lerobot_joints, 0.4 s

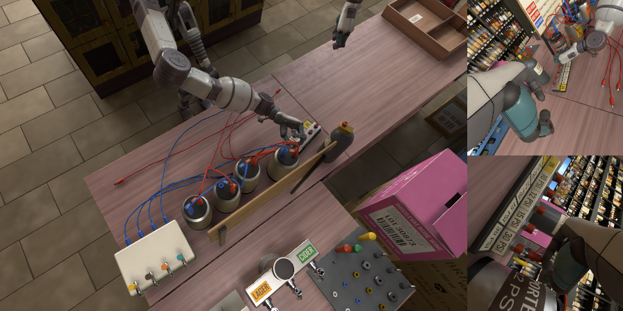R joints 120 17 -123 83 -13 -53 39, 987 14 120, 91 -39 -11, 39 92 -3, 0, tips 24 48 133, 27 66 137, 9 56 78. L joints 147 70 -109 98 110 -60 -16, 738 385 323, 0 0 -100, -75 66 0, 11, tips 24 -36 133, 26 -80 135, 9 -55 93. Torso joints 412. Base. Camera 1219 -566 1184, -31 27 -91, 58 81 4
{"right_j1.pos": 120.5, "right_j2.pos": 17.3, "right_j3.pos": -123.4, "right_j4.pos": 83.0, "right_j5.pos": -12.8, "right_j6.pos": -53.1, "right_j7.pos": 39.3, "right_grip.pos": 0, "right_thumb_x.pos": 24.2, "right_thumb_y.pos": 47.5, "right_thumb_z.pos": 132.9, "right_index_x.pos": 27.4, "right_index_y.pos": 65.9, "right_index_z.pos": 136.8, "right_middle_x.pos": 8.5, "right_middle_y.pos": 56.3, "right_middle_z.pos": 78.1, "left_j1.pos": 146.7, "left_j2.pos": 69.6, "left_j3.pos": -108.8, "left_j4.pos": 98.0, "left_j5.pos": 110.0, "left_j6.pos": -59.8, "left_j7.pos": -16.4, "left_grip.pos": 9, "left_thumb_x.pos": 24.2, "left_thumb_y.pos": -36.2, "left_thumb_z.pos": 133.4, "left_index_x.pos": 26.0, "left_index_y.pos": -79.8, "left_index_z.pos": 135.0, "left_middle_x.pos": 8.7, "left_middle_y.pos": -54.6, "left_middle_z.pos": 92.9, "t1.pos": 412.2, "forward.pos": 0.0, "left.pos": 0.0, "turn_left.pos": 0.0}

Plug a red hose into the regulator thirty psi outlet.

{"right_j1.pos": 120.8, "right_j2.pos": 17.5, "right_j3.pos": -123.2, "right_j4.pos": 83.4, "right_j5.pos": -12.4, "right_j6.pos": -53.1, "right_j7.pos": 38.9, "right_grip.pos": 0, "right_thumb_x.pos": 26.7, "right_thumb_y.pos": 64.5, "right_thumb_z.pos": 123.5, "right_index_x.pos": 32.4, "right_index_y.pos": 46.4, "right_index_z.pos": 123.3, "right_middle_x.pos": 8.5, "right_middle_y.pos": 56.3, "right_middle_z.pos": 78.2, "left_j1.pos": 146.7, "left_j2.pos": 69.6, "left_j3.pos": -108.8, "left_j4.pos": 98.0, "left_j5.pos": 110.0, "left_j6.pos": -59.8, "left_j7.pos": -16.4, "left_grip.pos": 9, "left_thumb_x.pos": 24.4, "left_thumb_y.pos": -36.0, "left_thumb_z.pos": 132.9, "left_index_x.pos": 25.9, "left_index_y.pos": -79.7, "left_index_z.pos": 135.0, "left_middle_x.pos": 8.0, "left_middle_y.pos": -54.6, "left_middle_z.pos": 92.4, "t1.pos": 412.2, "forward.pos": 0.0, "left.pos": 0.0, "turn_left.pos": 0.0}
